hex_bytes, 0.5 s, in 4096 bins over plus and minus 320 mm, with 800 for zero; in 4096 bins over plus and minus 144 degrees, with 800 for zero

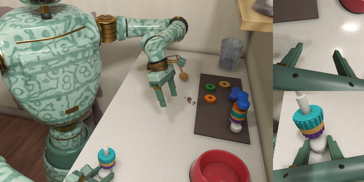R -103 649 465, 43 42 80, 88 0 -47, 39. L 120 538 713, 30 93 -23, -58 -1 -81, 72. Base. Camera 667, 0 58 82, 100 0 0

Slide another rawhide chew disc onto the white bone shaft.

800800800800800800FFF8F24A889289B816688579800800800
